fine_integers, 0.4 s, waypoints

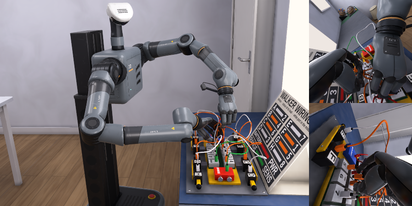R 545 -188 86, 64 9 -76, 10 98 19, 27, tips 17 25 124, 26 69 125, 6 69 125, -15 68 120. L 580 -192 147, 0 0 -100, -29 96 0, 0, tips 17 -41 108, 24 -51 110, 6 -45 63, -14 -42 56. Base. Camera 609 -1358 623, -26 92 -30, 97 26 -5
54470,-18763,8586,2048,24341,1936,2709,1668,2528,12351,2551,6886,12487,560,6887,12477,-1451,6838,12041,58037,-19247,14749,-4607,31070,52,0,1713,-4076,10838,2430,-5147,10983,560,-4505,6331,-1352,-4242,5628,0,0,0

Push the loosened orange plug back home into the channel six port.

54656,-18637,8467,2057,24348,1914,1461,1668,3027,12351,2428,6047,12499,560,6085,12481,-1344,6180,12125,58050,-19262,14834,-4584,31096,80,0,2113,-5976,9538,2330,-3347,9583,560,-4507,6321,-1337,-4209,5698,0,-1,-2
